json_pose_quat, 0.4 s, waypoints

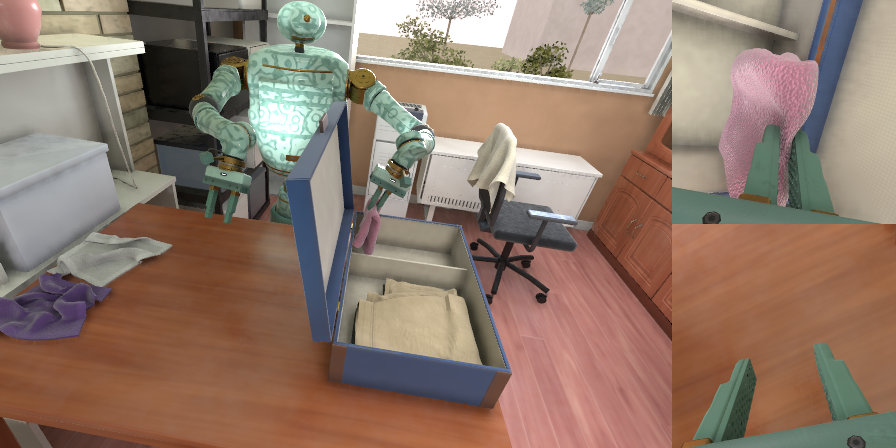R 702 -109 222, 51 -15 -85, -29 -96 0, 47. L 538 305 204, 10 -38 -92, -6 -93 37, 9. Base. Camera 1480 196 709, -85 0 -52, -5 99 9
{"right": {"position": [0.702, -0.109, 0.222], "rotation": [0.038, 0.950, -0.140, 0.275], "gripper": 0.047}, "left": {"position": [0.538, 0.305, 0.204], "rotation": [0.192, 0.980, -0.019, 0.052], "gripper": 0.009}, "base": [0.000, 0.000, 0.000]}

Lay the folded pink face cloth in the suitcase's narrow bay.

{"right": {"position": [0.702, -0.110, 0.222]}, "left": {"position": [0.537, 0.291, 0.148], "rotation": [0.194, 0.980, -0.018, 0.052], "gripper": 0.005}}
